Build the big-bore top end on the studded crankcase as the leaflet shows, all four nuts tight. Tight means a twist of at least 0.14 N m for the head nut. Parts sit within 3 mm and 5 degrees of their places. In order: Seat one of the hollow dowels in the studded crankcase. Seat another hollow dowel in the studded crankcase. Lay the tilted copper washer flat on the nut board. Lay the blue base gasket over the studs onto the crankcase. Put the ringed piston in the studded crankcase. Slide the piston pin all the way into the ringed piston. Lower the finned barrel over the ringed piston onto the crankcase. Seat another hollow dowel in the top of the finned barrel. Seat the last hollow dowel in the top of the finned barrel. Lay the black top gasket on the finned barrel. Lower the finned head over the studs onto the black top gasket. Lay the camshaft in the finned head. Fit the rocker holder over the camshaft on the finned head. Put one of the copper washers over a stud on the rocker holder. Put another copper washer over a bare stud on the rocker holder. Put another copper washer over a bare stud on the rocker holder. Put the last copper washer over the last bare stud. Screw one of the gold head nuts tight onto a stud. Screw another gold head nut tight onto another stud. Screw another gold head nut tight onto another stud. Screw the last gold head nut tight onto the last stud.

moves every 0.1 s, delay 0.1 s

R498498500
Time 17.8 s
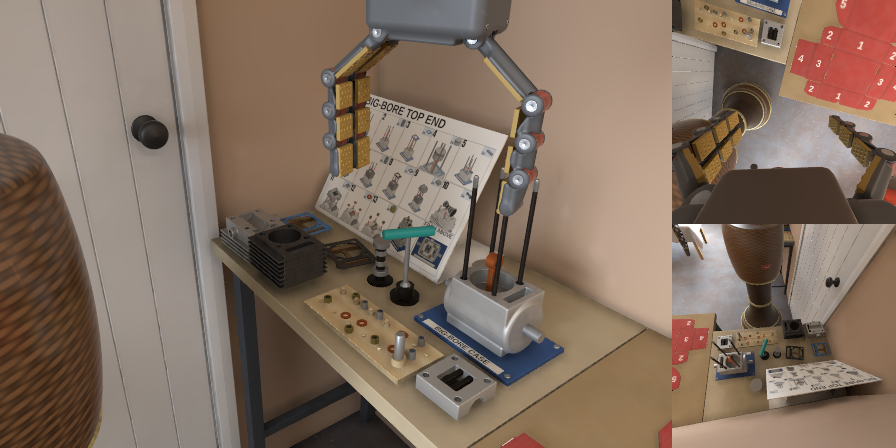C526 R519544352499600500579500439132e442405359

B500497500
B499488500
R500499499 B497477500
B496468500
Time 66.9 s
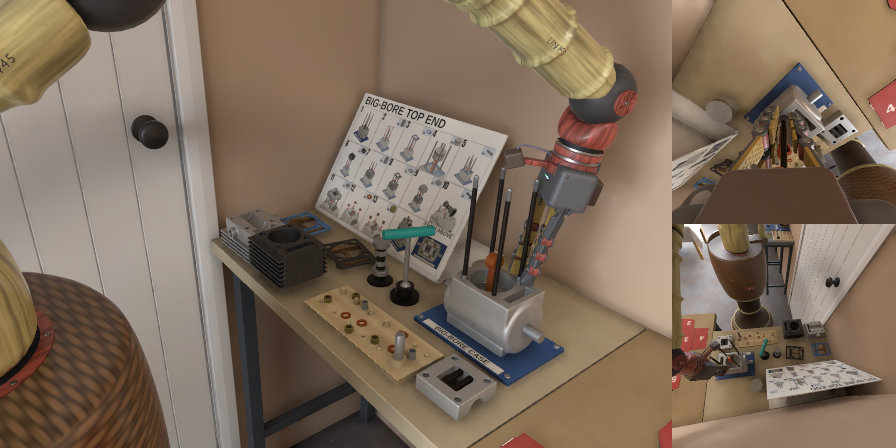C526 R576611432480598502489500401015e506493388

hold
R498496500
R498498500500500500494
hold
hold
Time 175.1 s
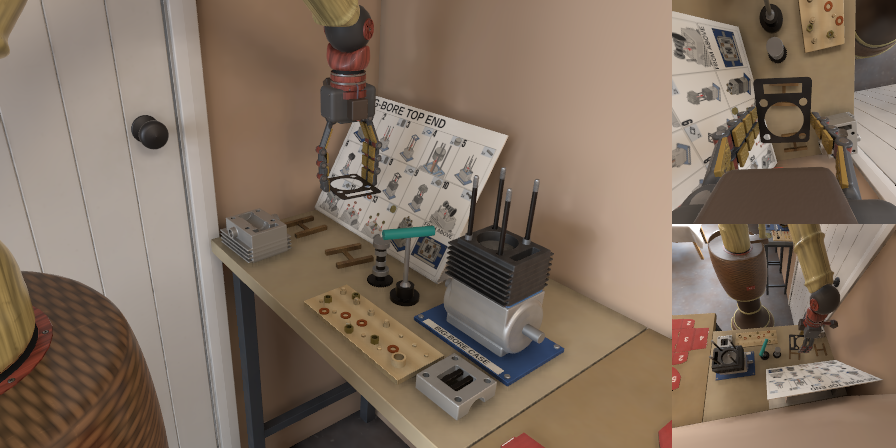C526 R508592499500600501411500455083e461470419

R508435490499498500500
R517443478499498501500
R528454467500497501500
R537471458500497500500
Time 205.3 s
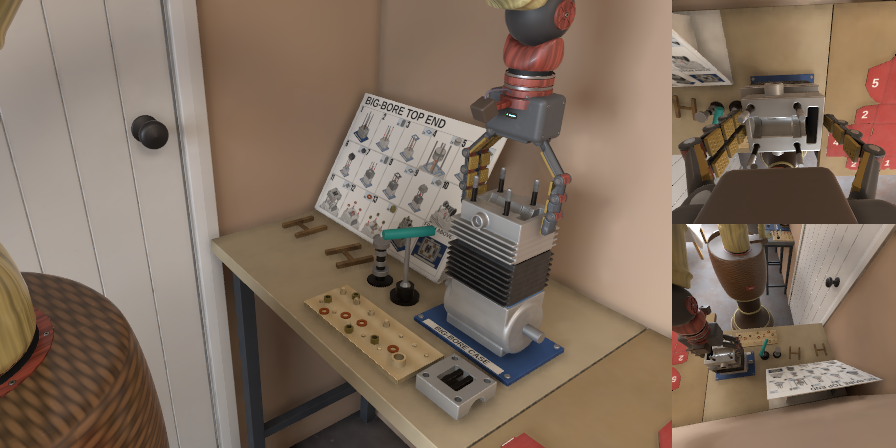C526 R565586432499600499558500419121e487463385

R499458500
R494452498500502501460
R479459496499512506460
R461473494497524513460
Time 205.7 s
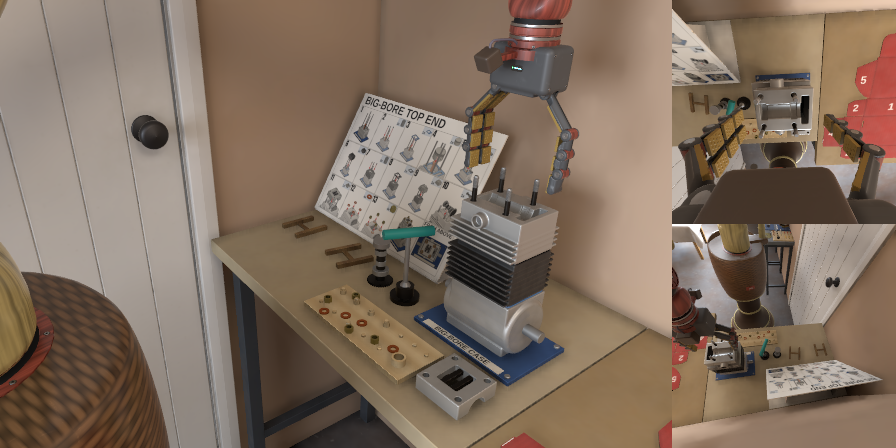C526 R564569432498600500555501417121e483457383

R446488493495532519500
R439496493495537523460
R440505495497539524460
R447511498500540524460
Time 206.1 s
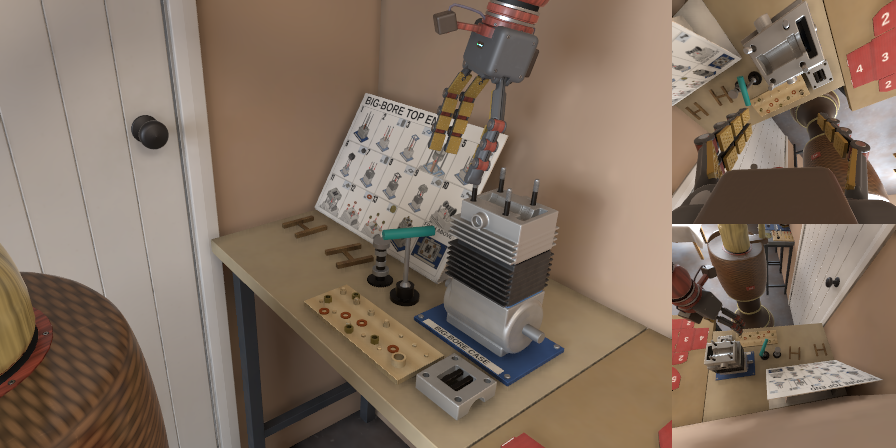C526 R541565429471596502508504400101e479453380

R457516501507540524460
R466519504513539522460
R472523505516540521460
R474527507516541520466
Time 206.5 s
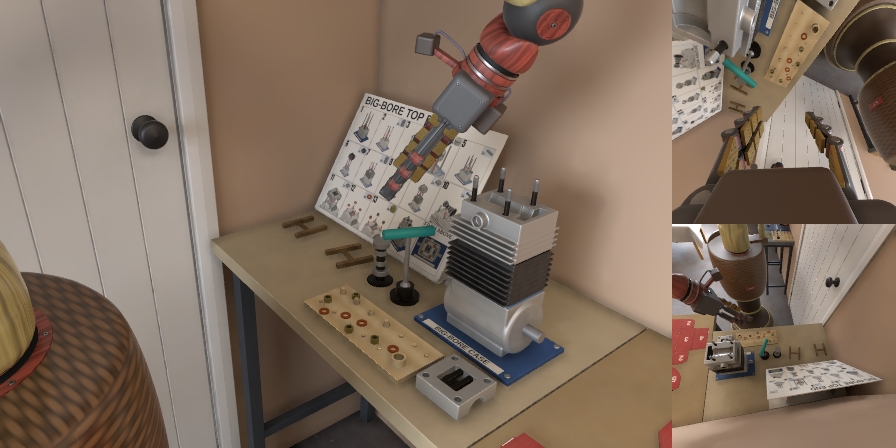C526 R523574431452577543442509419060e481453370

R477529509516541520500
R479531511516540519500
R481537513517537514500
R482542515517534508500
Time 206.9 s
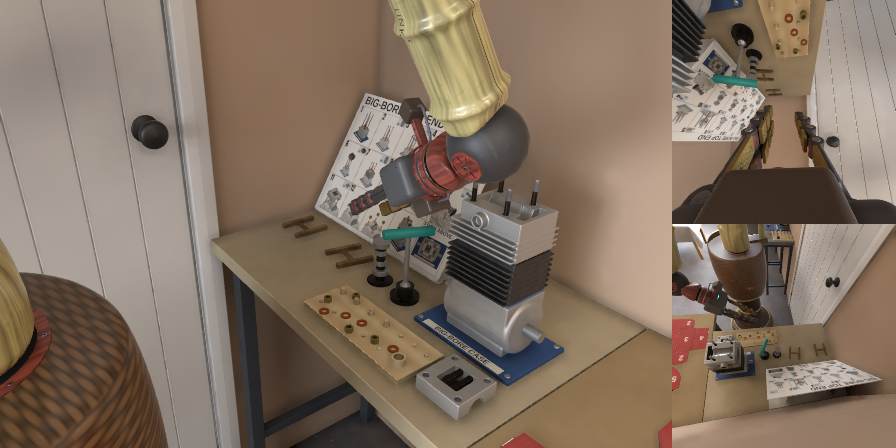C526 R514588437472550582406503466035e486461365

R483547517517532504500
R486551519517531502500
R491554521516529501500
R497555523514527500500e514584555
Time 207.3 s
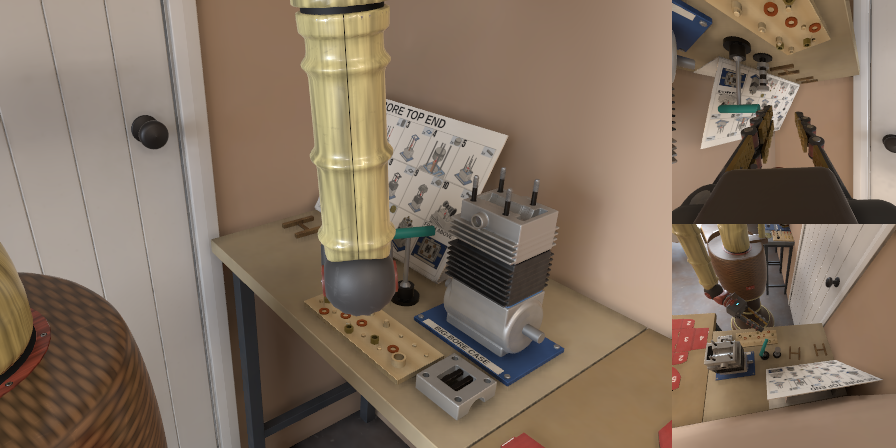C526 R509606444506529595400502506035e490478371

R506549526509519500500
R516540528503509500500
R521523526501503500500
R518509520
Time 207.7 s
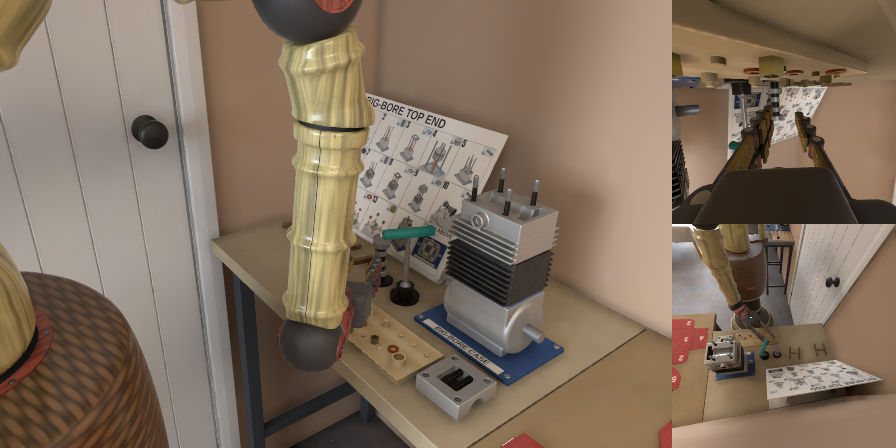C526 R515626458527518595404500528035e495509391

R511502512
hold
hold
hold
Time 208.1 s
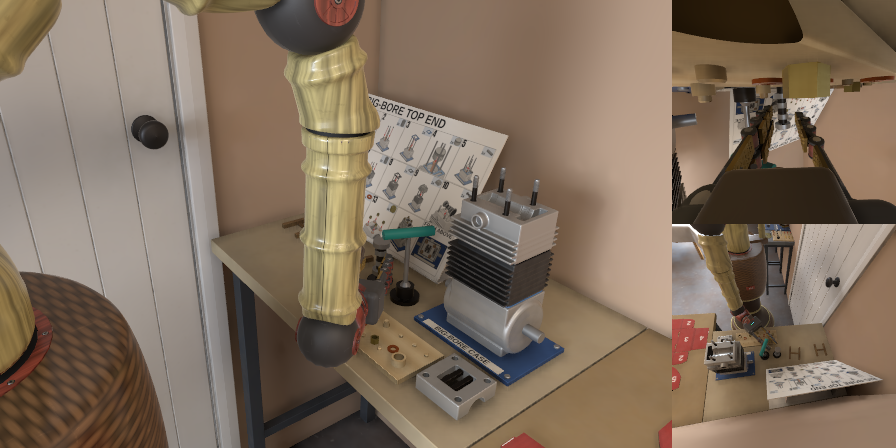C526 R518627461527519594404500528035e495509392

hold
hold
R500500500
hold
hold
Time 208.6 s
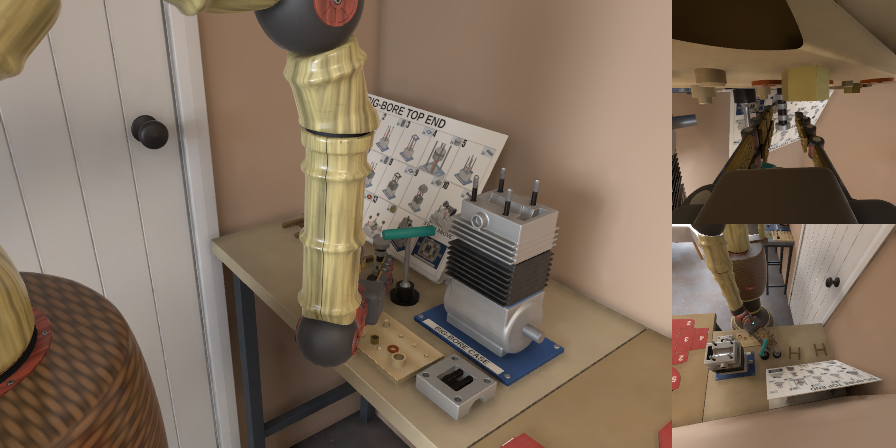C526 R518627461527519594404500528035e495510392

R499498499
hold
R500498501501500499500
R503500508503501499500
R505501514504502498500
R505501516504501498500
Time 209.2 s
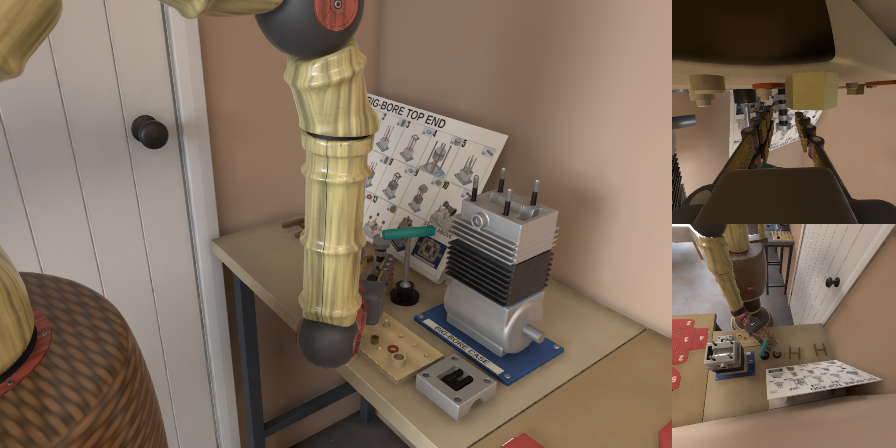C526 R519627462528517594404500529035e494511393

R505500515
R504500513
R503499511
R501499505
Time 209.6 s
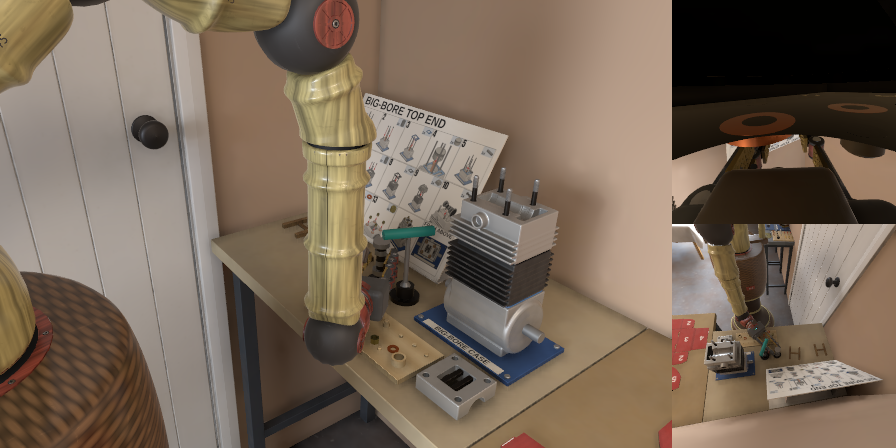C526 R522629470529513595404500529035e493515398

hold
R500498499500500500475
hold
hold
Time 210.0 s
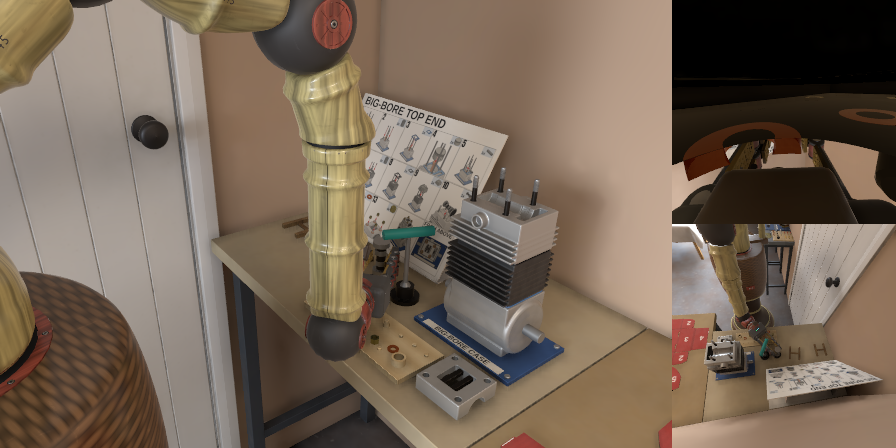C526 R522629471529513595404500529035e493515398

hold
hold
hold
hold
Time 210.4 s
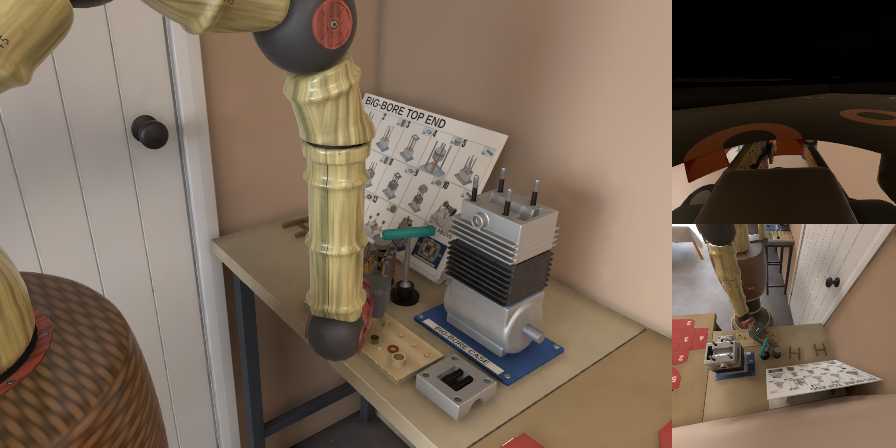C526 R522629471529513595404500529021e493515398

hold
hold
hold
hold
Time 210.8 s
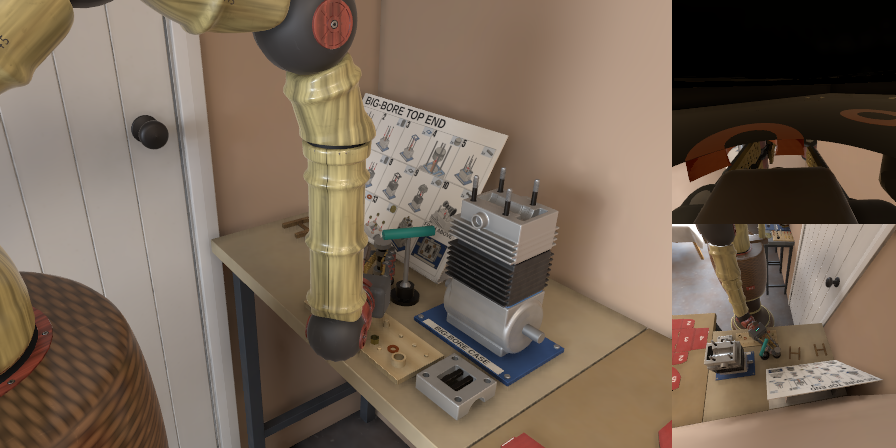C526 R522629471529513595404500529021e493515398

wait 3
R490490500
R480481501
R468471501500500500500
R462464500498498500500
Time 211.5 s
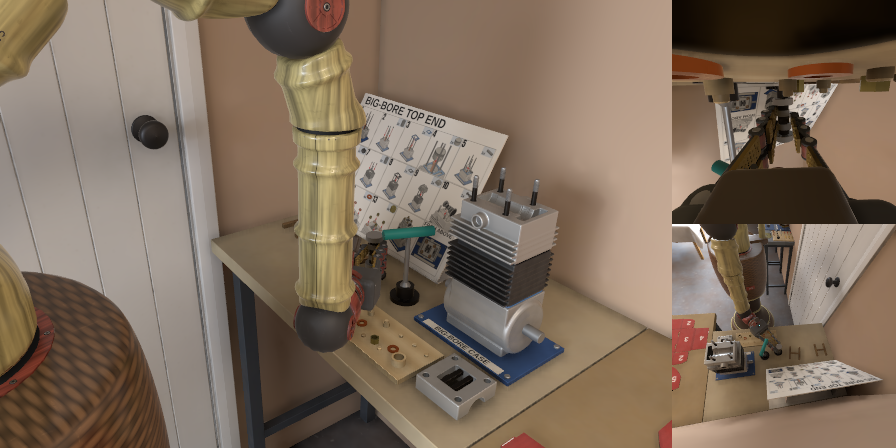C526 R517624471529514595405500530021e491512400

R472451500495496501500
R489440500492494502500
R501435497489492502500
R508437493486490502500
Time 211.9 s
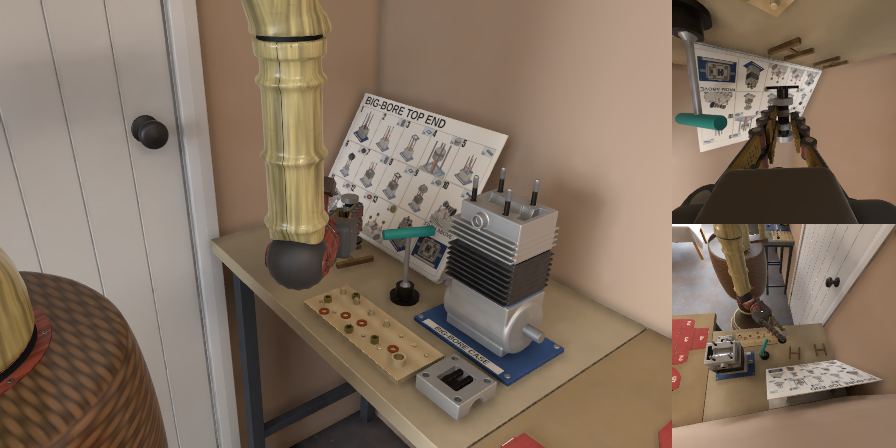C526 R507600471522527594403501522021e478478394

R513445488481488501500
R516453485477487499500
R518459484476487498500
R518464484479488498500
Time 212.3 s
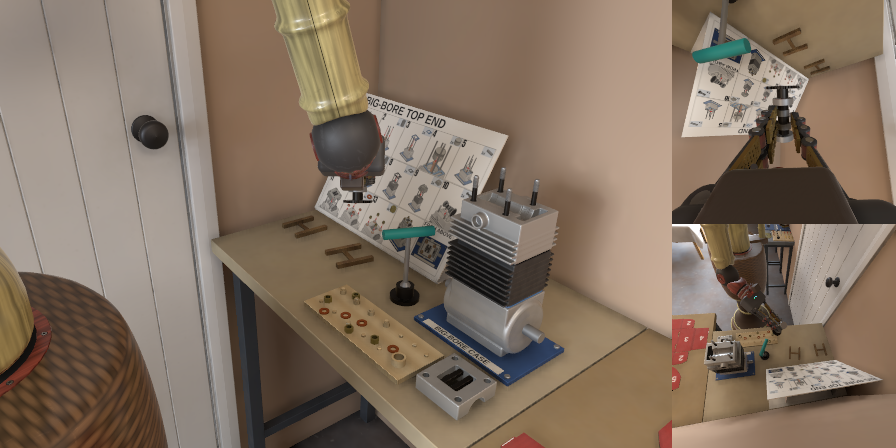C526 R513580465504556583400504502021e468449379

R518468485481490498500
R517470485482490498500
R519471485482490498500
R521474484481490498500
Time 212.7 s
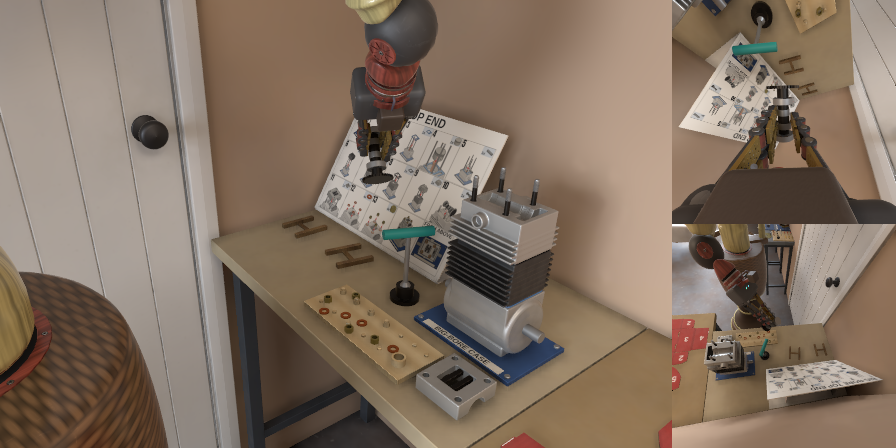C526 R520568459494577564401504485021e463439374

R522476484481490499500
R524476483480490498500
R534479478478488494500
R548481473476486490500
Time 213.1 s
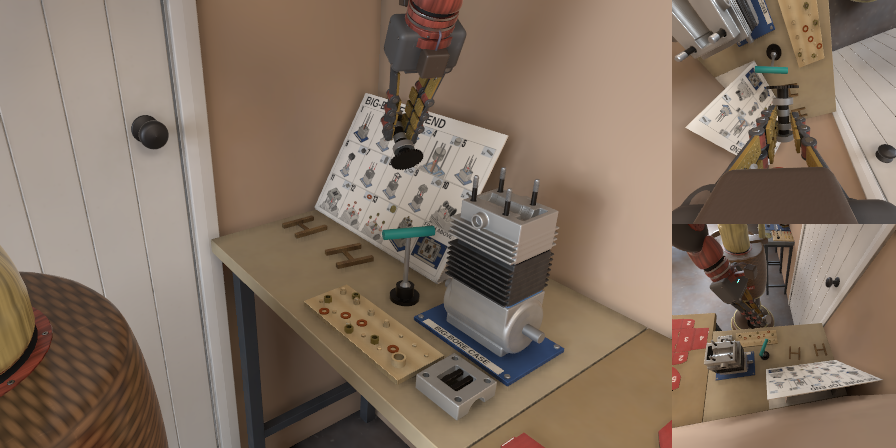C526 R528560453488591541404501470021e464437375

R557488470476485488500
R560495470477486487500
R557502472478487488500
R551507475480488489500
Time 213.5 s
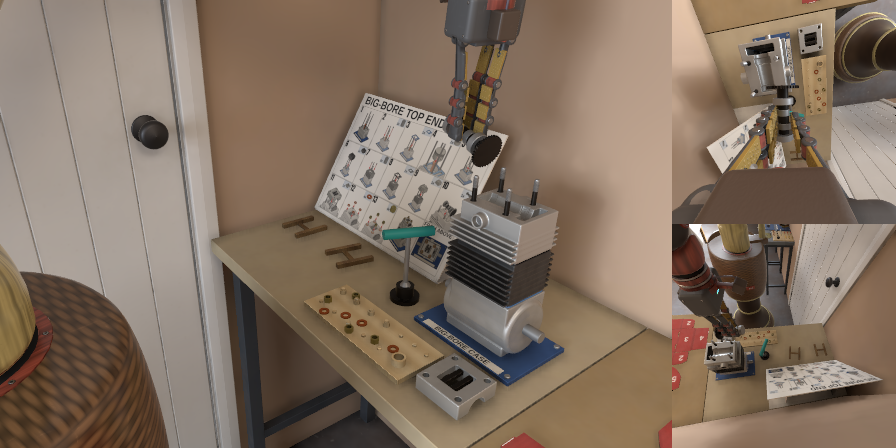C526 R552557440498600505413501450021e472444381

R534515484487492492500
R514521493
R502515498499499498500
R499504499
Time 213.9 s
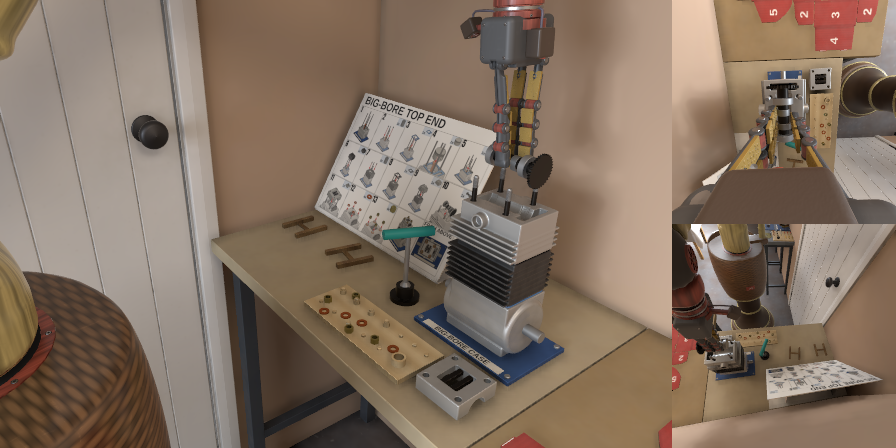C526 R564565435506599490419499442021e479452386

hold
hold
hold
hold
